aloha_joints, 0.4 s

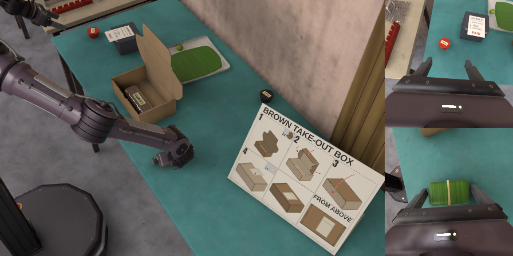R joints 54 50 -100 49 -33 40 -158, 490 -359 19, 14 57 -81, 97 -24 0, 110. L joints -7 92 -53 110 19 -17 -96, 427 426 147, 74 -2 -68, -3 -100 0, 82. Torso joints 932. Base. Camera 56 -1154 1254, 36 54 -77, 83 -55 0
[-0.120, 1.611, -0.931, 1.927, 0.325, -0.292, -1.667, 0.75, 0.934, 0.879, -1.742, 0.857, -0.571, 0.695, -2.751, 1.00, 0.932, 0.000, 0.000, 0.000]

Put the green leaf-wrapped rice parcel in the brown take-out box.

[-0.119, 1.612, -0.931, 1.927, 0.324, -0.292, -1.667, 0.75, 0.936, 0.879, -1.744, 0.857, -0.573, 0.696, -2.750, 0.91, 0.932, 0.000, 0.000, 0.000]
